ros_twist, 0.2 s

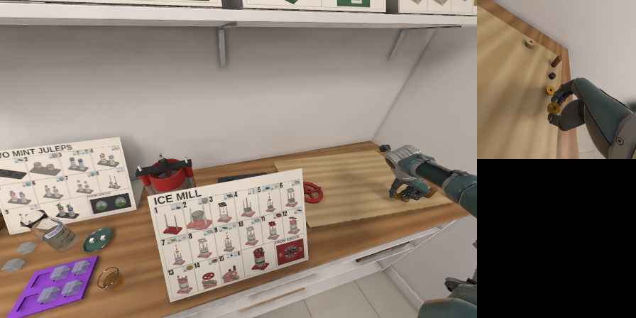R 388 -760 57, 0 -1 -100, -32 -95 1, 22, tips 15 28 124, 24 65 125, 6 65 125, -10 43 56, -22 41 51. Base. Head -14 37. Camera 136 -28 570, 77 -19 -61, -25 -97 0

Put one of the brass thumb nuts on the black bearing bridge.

twist: {linear: {x: 0.000, y: -0.002, z: 0.006}, angular: {x: 0.00, y: 0.00, z: 0.00}}
gripper: {position: 0.007}
thumb: {thumb_x: 0.000, thumb_y: 0.000, thumb_z: 0.000}
index: {index_x: 0.000, index_y: 0.000, index_z: 0.000}
middle: {middle_x: 0.000, middle_y: 0.000, middle_z: 0.000}
ring: {ring_x: 0.000, ring_y: 0.000, ring_z: 0.000}
little: {little_x: 0.000, little_y: 0.000, little_z: 0.000}
cmd_vel: {linear: {x: 0.000, y: 0.000}, angular: {z: 0.00}}
head: {pan: 0.00, tilt: 0.00}
